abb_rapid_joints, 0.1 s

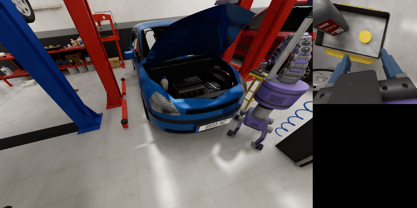R joints -11 17 -6 23 -36 5 67, 671 119 837, 48 -10 -87, -21 -98 0, 70. Torso joints 23. Base. Camera -1645 349 1586, 54 54 -65, 66 -75 -8
MoveAbsJ [-11.3,16.6,-5.7,23.2,-35.6,4.9,66.8], vmax, fine, tool0;
g_MoveTo 70.1;
Set_torso [22.6];
Set_base [0.0,0.0,0.0];

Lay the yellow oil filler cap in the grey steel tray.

Stop;
